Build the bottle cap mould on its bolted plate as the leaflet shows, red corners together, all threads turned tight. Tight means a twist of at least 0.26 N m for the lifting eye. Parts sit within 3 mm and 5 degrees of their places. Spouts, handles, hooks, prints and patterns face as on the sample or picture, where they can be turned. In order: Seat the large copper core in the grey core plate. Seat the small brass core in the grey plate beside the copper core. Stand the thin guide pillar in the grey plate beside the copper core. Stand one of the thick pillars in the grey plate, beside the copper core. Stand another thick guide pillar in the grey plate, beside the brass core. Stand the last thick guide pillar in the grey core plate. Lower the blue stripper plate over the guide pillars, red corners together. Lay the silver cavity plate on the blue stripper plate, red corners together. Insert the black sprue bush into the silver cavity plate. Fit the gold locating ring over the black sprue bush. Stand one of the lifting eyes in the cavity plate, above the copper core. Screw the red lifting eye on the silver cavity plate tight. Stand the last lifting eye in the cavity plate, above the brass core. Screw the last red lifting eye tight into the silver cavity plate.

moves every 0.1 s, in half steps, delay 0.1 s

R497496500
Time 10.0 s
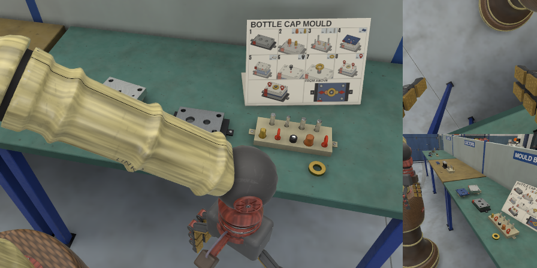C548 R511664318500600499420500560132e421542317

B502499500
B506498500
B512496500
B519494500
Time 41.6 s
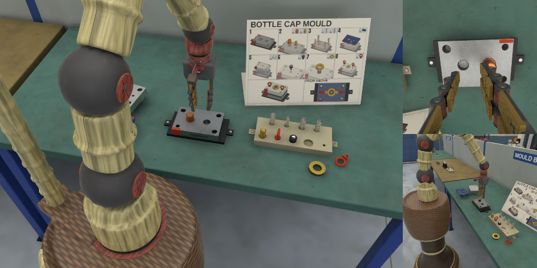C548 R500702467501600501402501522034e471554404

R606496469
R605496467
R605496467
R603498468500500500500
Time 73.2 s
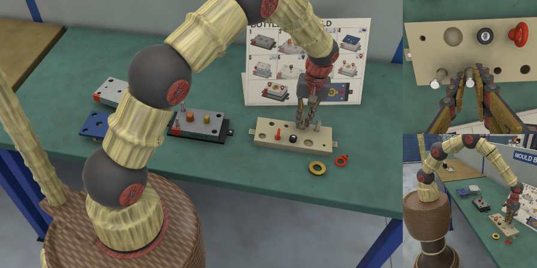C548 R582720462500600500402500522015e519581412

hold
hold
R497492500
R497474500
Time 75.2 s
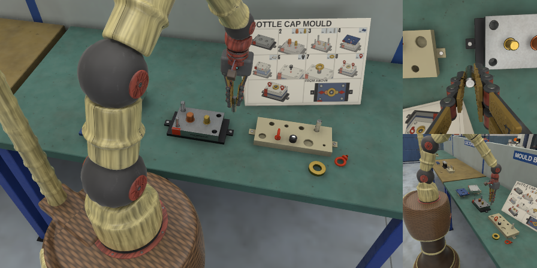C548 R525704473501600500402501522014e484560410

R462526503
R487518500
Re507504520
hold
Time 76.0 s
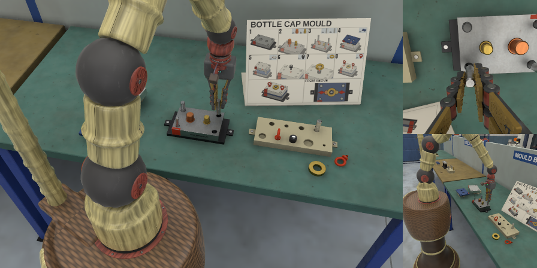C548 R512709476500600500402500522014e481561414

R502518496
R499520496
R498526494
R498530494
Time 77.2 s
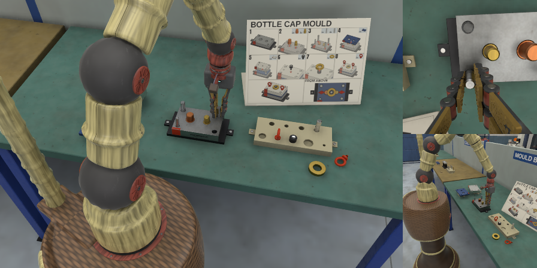C548 R512718475501600500403501522014e483566419

hold
hold
R500502497503500500515
hold
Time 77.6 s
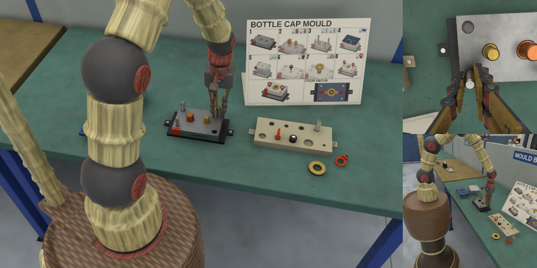C548 R512718475501600499402501522014e483566419

hold
hold
hold
hold
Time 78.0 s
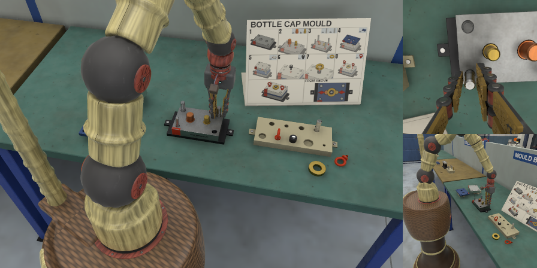C548 R512719475500600500402500522022e483566419

R498484497
R498464497
R503440498
R506424495
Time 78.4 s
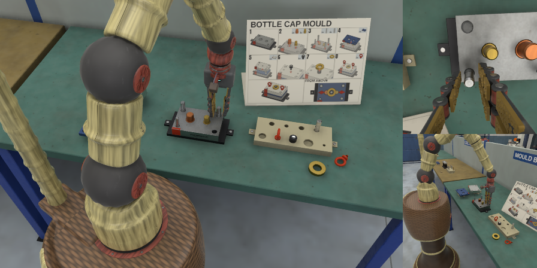C548 R512716475500600500402500522029e482564417

R530426493
R560446487
R591470482
R605488480
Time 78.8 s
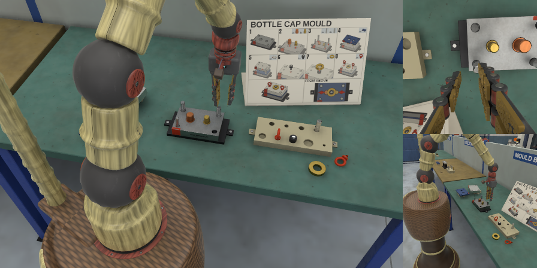C548 R518703474501600500402501522029e482558410

R608498477
R608500477
R609498476
R609498476
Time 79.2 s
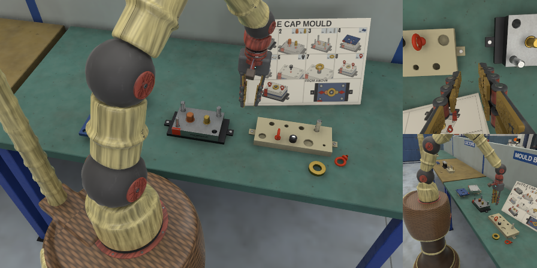C548 R539702470500600500403500522029e492561409

R611498478
R611500478
R609498479
R608500477
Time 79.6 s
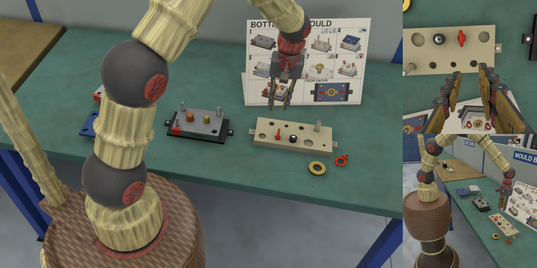C548 R562702466500600500402500522029e504567408

R606500479
R605504480
R586518481
R560538487
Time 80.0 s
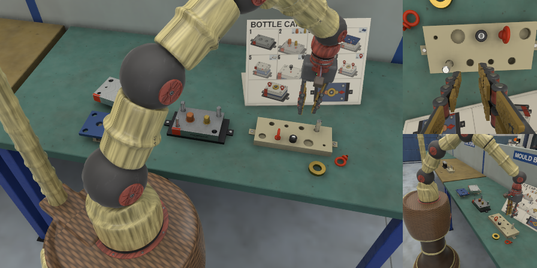C548 R585703461500600500403500522029e516574408

R532552493
R510554497
R499548498
R494542499
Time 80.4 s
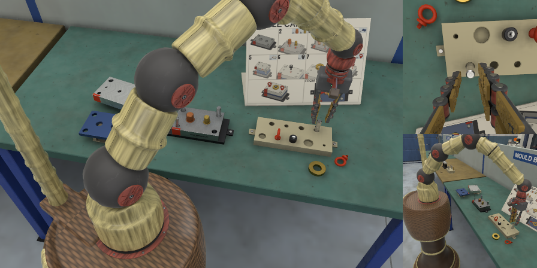C548 R594711459500600500403500522029e524582409

R497530500
R497514500
hold
hold
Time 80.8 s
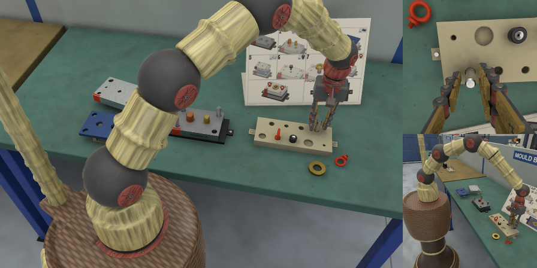C548 R594720459500600500403500522029e525586411

hold
hold
R497496500500498500471
hold
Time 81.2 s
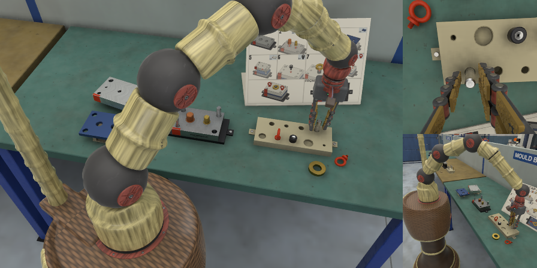C548 R594719459500600500403500522029e525586411

R497496500500500500500
hold
hold
hold
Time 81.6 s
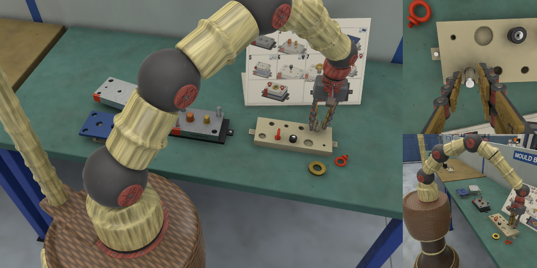C548 R594719459500600500402500522025e525586411

hold
hold
hold
hold
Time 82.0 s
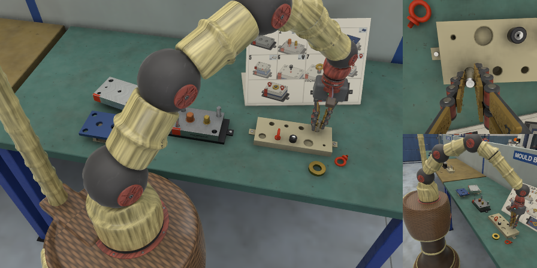C548 R594719459500600500402500522014e525586411

hold
hold
R499484498
R499460498
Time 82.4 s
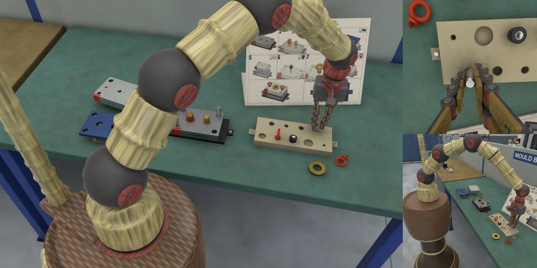C548 R594719459500600500402500522014e525586411

R494434499
R484416499
R463418497
R436430498
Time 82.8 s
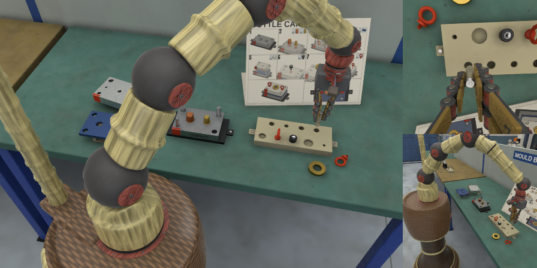C548 R592707459501600500402501522014e522579408

R408458496
R389482495
R382500493
R381504494
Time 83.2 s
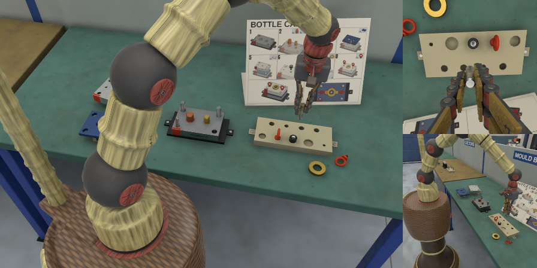C548 R573700459501600500402501522014e510568405

R384506494
R384506494
R382506493e451474501
R382504493
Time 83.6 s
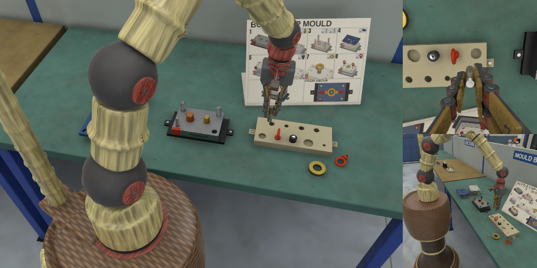C548 R549702458501600500402501522014e497561403

R382504493
R384508491
R385508493
R388508493
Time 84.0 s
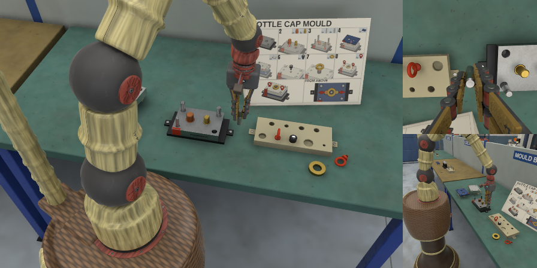C548 R525703457501600500402501522014e485555401

R407516492
R439526495
R472526496
R493514498
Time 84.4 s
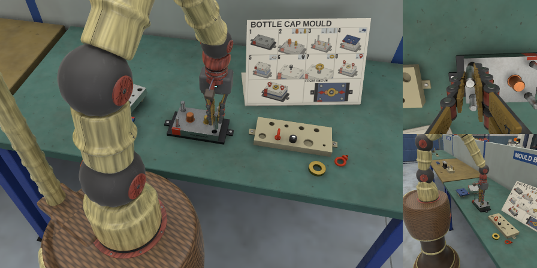C548 R508708456501600500402501522014e477554402

hold
hold
hold
R499496498
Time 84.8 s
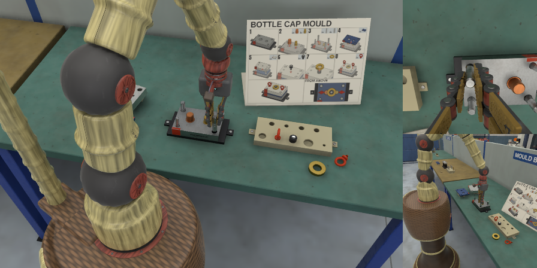C548 R508709456500600500402500522014e478555403

R499498498
R500504500
R500512497
R500516497
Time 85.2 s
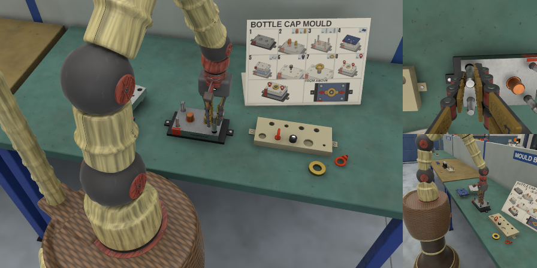C548 R508710457500600500402500522014e478555403

R499518496
R499520496
R498526494
R498530494
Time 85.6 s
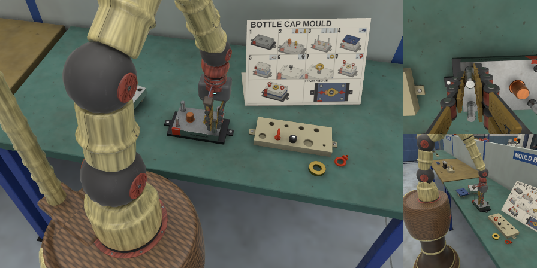C548 R508714457501600500402500522014e479557406

R498532494
R498532494
R496538495
R496540495
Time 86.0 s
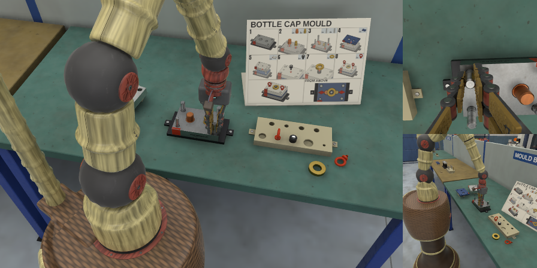C548 R508717456501600501402500522013e481559408

R498536497
R498524497
R499510498
R499508498
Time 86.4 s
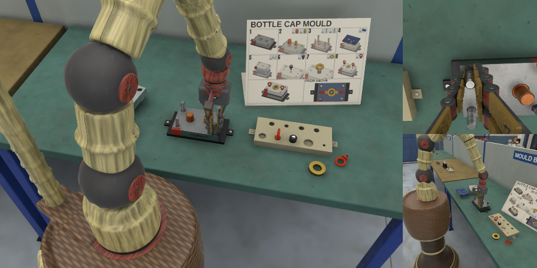C548 R508718456500600500402500522013e481560409

hold
hold
R499506498500500500540
R499504498500500500540
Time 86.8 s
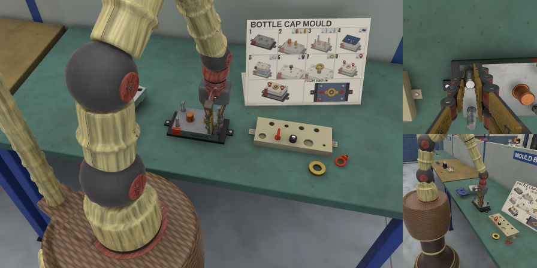C548 R508718456500600500402500522013e481560408

R499504498500500500540
R499502498503500500540
R499502498503500500540
R500494497500500500540
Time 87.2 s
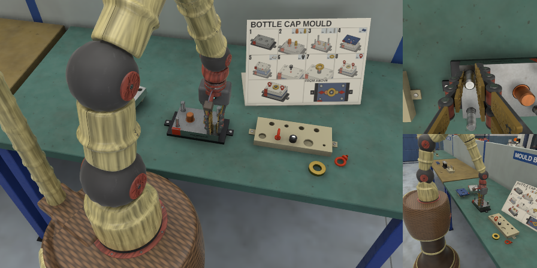C548 R508718457500600500402500522022e481560409

R499492496500500500540
R500492497500500500540
R500496497500500500540
R502492499500500500540
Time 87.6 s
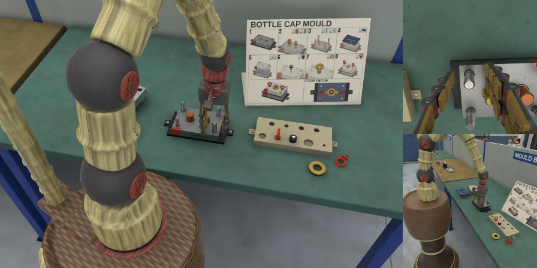C548 R507718457500600499402500522056e480560408

R500474497500500500540
R500452497502500499540
R493432498502504499540
R483424498501508502540
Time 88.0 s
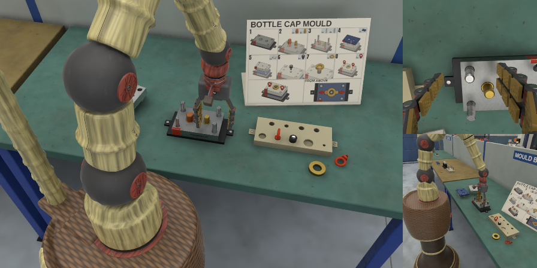C548 R508712457501600500402501522091e479557405

R453440500498522501536
R424466504498538501500
R400494507498548501500
R394508509500552500500
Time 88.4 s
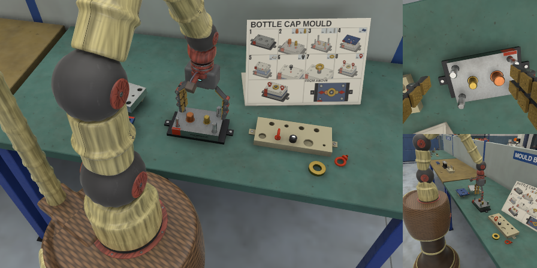C548 R496702457501600500409501540126e471551398

R391516504500554500500
R391516504501554502500
R392514505502554503500
R391514504501554504500
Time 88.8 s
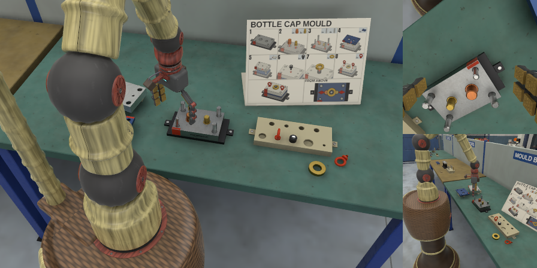C548 R474705460502600500430501572132e462551399

R391516504500554503500
R390516507500554503500
R390516507501554502500
R389516505501554502500
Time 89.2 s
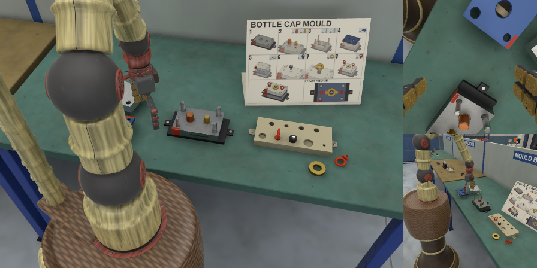C548 R452708462501600499463501593132e453552402

R389514505501554502500
R392514505502554503500
R396518505501552504500
R404524504501548504500
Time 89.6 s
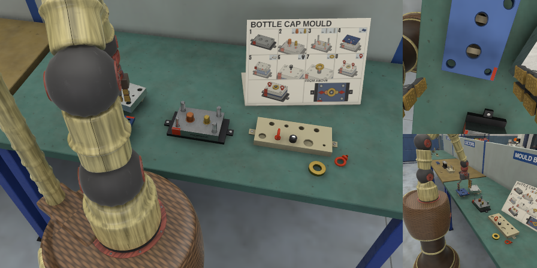C548 R430711464502600500500500600132e443555406

R430530502500534503500
R458530501501520502500
R484520499
hold
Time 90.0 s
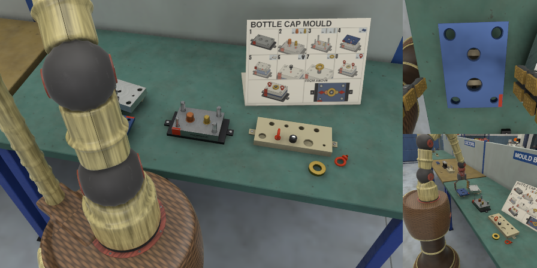C548 R417717465501600500522500598132e435559411

hold
R499498496
hold
hold
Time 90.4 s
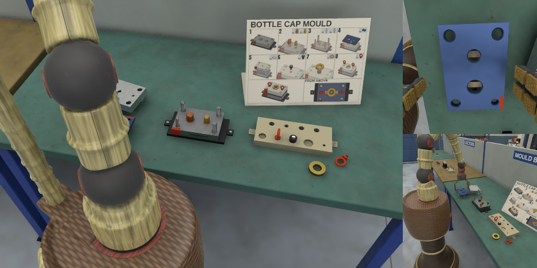C548 R417718465500600500522500598132e435560412

hold
R502498496
hold
hold
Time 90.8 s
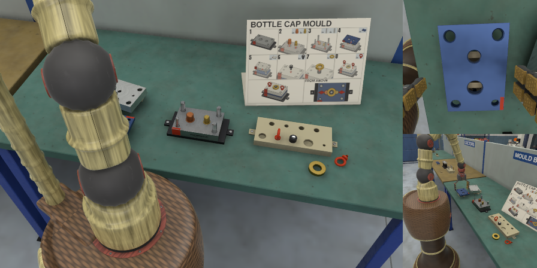C548 R417718465500600500522500598132e434560412

hold
R499508506
R497520512
R498530511
R500530503
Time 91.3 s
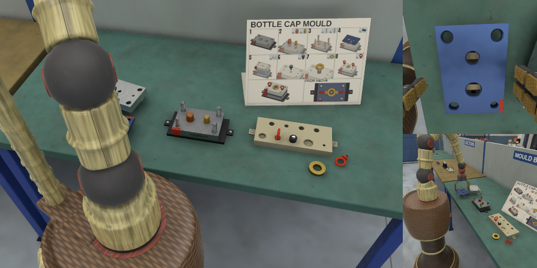C548 R417720466500600500522500598132e434562414

R502518496
hold
hold
hold
